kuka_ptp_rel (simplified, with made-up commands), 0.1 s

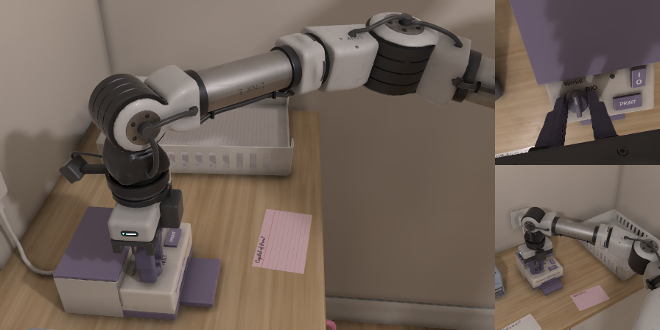R joints -21 99 -92 64 -81 91 -141, 621 522 73, 1 1 -100, 72 -69 -1, 26. Torso joints 521. Camera 198 710 567, 62 -51 -60, -64 -77 0

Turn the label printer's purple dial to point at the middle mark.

PTP_REL {A1 -0.03, A2 0.05, A3 -0.09, A4 0.01, A5 0.05, A6 -0.06, A7 2.01}
GRIP(17.7)
